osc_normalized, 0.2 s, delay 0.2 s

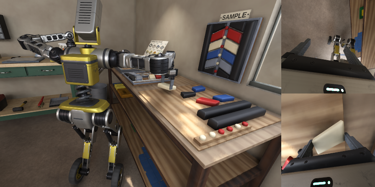R 139 -517 57, 0 0 -100, 86 51 0, 99. L 302 296 158, 0 0 -100, 0 -100 0, 110. Base. Camera -777 -447 364, 91 12 -39, 14 -99 3

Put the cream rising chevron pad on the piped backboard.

[0.256, 0.121, 0.028, -0.005, 0.011, -0.001, -0.61, 0.000, 0.000, 0.000, 0.000, 0.000, 0.000, -1.00, 0.000, 0.000, 0.000]
